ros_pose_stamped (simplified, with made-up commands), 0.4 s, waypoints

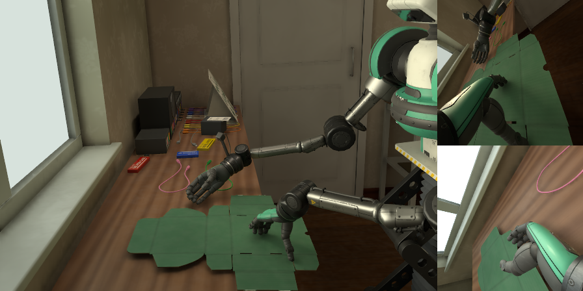R 664 -195 830, 34 93 -10, 79 -35 -51, 46, tips 15 16 125, 21 78 125, 4 78 125, -12 78 122, -28 80 109. L 445 56 767, 11 -1 -99, -38 92 -5, 96, tips 17 25 115, 21 -118 117, 5 -118 118, -13 -119 114, -29 -116 94. Base. Camera 572 1081 1371, 1 -96 -30, -100 0 -5
right_pose: {position: {x: 0.6638, y: -0.1948, z: 0.8304}, orientation: {x: -0.700, y: -0.249, z: -0.428, w: 0.515}}
right_gripper: {position: 0.0464}
right_thumb: {thumb_x: 0.0147, thumb_y: 0.0162, thumb_z: 0.1247}
right_index: {index_x: 0.0208, index_y: 0.0775, index_z: 0.1252}
right_middle: {middle_x: 0.0040, middle_y: 0.0778, middle_z: 0.1252}
right_ring: {ring_x: -0.0125, ring_y: 0.0785, ring_z: 0.1218}
right_little: {little_x: -0.0277, little_y: 0.0803, little_z: 0.1092}
left_pose: {position: {x: 0.4452, y: 0.0559, z: 0.7670}, orientation: {x: -0.195, y: 0.979, z: -0.017, w: 0.053}}
left_gripper: {position: 0.0960}
left_thumb: {thumb_x: 0.0167, thumb_y: 0.0255, thumb_z: 0.1149}
left_index: {index_x: 0.0208, index_y: -0.1180, index_z: 0.1167}
left_middle: {middle_x: 0.0051, middle_y: -0.1179, middle_z: 0.1181}
left_ring: {ring_x: -0.0126, ring_y: -0.1192, ring_z: 0.1136}
left_little: {little_x: -0.0286, little_y: -0.1157, little_z: 0.0937}
base: {forward: 0.0000, left: 0.0000, turn_left: 0.000}

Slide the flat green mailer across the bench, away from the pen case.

right_pose: {position: {x: 0.6630, y: -0.2013, z: 0.8290}, orientation: {x: -0.700, y: -0.249, z: -0.427, w: 0.515}}
right_gripper: {position: 0.0466}
right_thumb: {thumb_x: 0.0148, thumb_y: 0.0159, thumb_z: 0.1247}
right_index: {index_x: 0.0208, index_y: 0.0783, index_z: 0.1256}
right_middle: {middle_x: 0.0041, middle_y: 0.0778, middle_z: 0.1244}
right_ring: {ring_x: -0.0125, ring_y: 0.0790, ring_z: 0.1218}
left_pose: {position: {x: 0.4436, y: 0.0567, z: 0.7609}, orientation: {x: -0.192, y: 0.967, z: -0.038, w: 0.165}}
left_thumb: {thumb_x: 0.0148, thumb_y: 0.0222, thumb_z: 0.1167}
left_index: {index_x: 0.0209, index_y: -0.1186, index_z: 0.1169}
left_middle: {middle_x: 0.0049, middle_y: -0.1129, middle_z: 0.1195}
left_ring: {ring_x: -0.0126, ring_y: -0.1191, ring_z: 0.1137}
base: {forward: 0.0000, left: 0.0001, turn_left: 0.000}
